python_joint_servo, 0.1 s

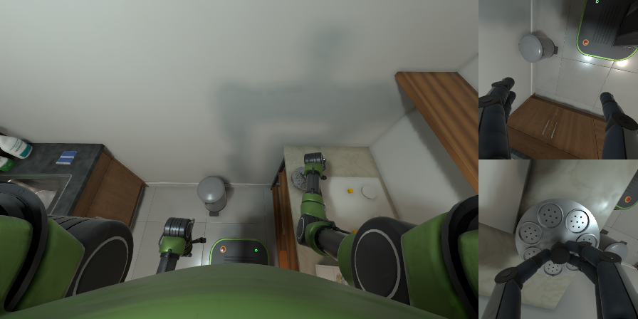R joints 15 9 73 -31 -58 -122, 527 -390 901, -2 4 -100, -47 88 4, 20, tips 0 -18 145, 12 19 145, -12 18 146. L joints -3 -44 125 0 -105 9, 172 231 953, 28 9 -96, -96 -6 -28, 126, tips 0 75 145, 12 -74 147, -12 -74 147. Torso joints 833. Base. Camera 98 1 1821, 50 1 -87, 3 -100 0
right.servo_j([0.268, 0.163, 1.273, -0.547, -1.018, -2.136])
right.gripper.move(0.020)
right.move_thumb(0.000, -0.018, 0.145)
right.move_index(0.012, 0.019, 0.145)
right.move_middle(-0.012, 0.018, 0.146)
left.servo_j([-0.053, -0.769, 2.178, -0.007, -1.826, 0.155])
left.gripper.move(0.126)
left.move_thumb(0.000, 0.075, 0.145)
left.move_index(0.012, -0.074, 0.147)
left.move_middle(-0.012, -0.074, 0.147)
torso.move(0.833)
base.move(0.000, 0.000, 0.000)

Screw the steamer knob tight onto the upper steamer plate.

right.servo_j([0.231, 0.273, 1.115, -0.675, -1.377, -1.518])
right.gripper.move(0.005)
right.move_thumb(0.000, 0.000, 0.137)
right.move_index(0.012, 0.004, 0.140)
right.move_middle(-0.012, 0.002, 0.139)
left.servo_j([-0.053, -0.768, 2.178, -0.007, -1.827, 0.155])
